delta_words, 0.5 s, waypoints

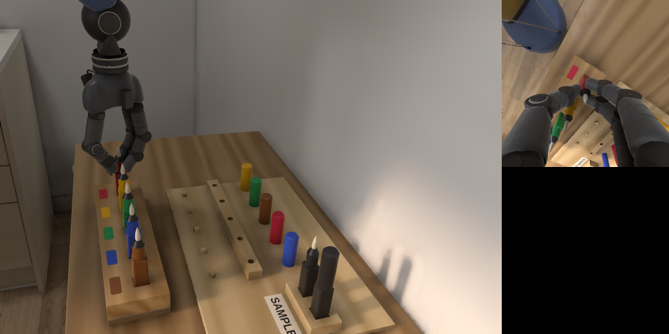R -228 404 744, 0 100 0, 66 0 75, 3, tips 0 -18 178, 15 8 176, -15 7 176. Camera 517, 3 47 88, 100 -6 0

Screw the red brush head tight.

R right 0 tipaway 0 open 7t500495500i500504500m500504500
